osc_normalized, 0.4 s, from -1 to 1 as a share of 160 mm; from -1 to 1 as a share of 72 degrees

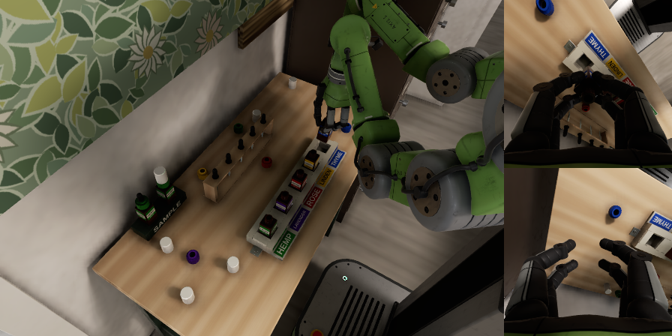R 433 -350 139, 0 0 -100, -40 91 0, 35, tips 18 -25 147, 18 25 147, -18 25 146, -18 -25 147. L 381 -158 130, 0 2 -100, -71 71 2, 8, tips 19 12 145, 18 -12 145, -18 -12 144, -18 12 145. Base. Camera 208 511 763, 32 -53 -78, -84 -54 2

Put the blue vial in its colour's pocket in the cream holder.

[0.001, 0.006, 0.001, 0.000, 0.000, 0.000, 0.46, 0.000, 0.000, 0.000, 0.000, 0.000, 0.000, 0.000, 0.000, 0.000, 0.000, 0.000, 0.000, 0.000, -0.045, -0.186, 0.000, 0.006, 0.006, 1.00, 0.000, 0.000, 0.000, 0.000, 0.000, 0.000, 0.000, 0.000, 0.000, 0.000, 0.000, 0.000, 0.000, 0.000, 0.000]
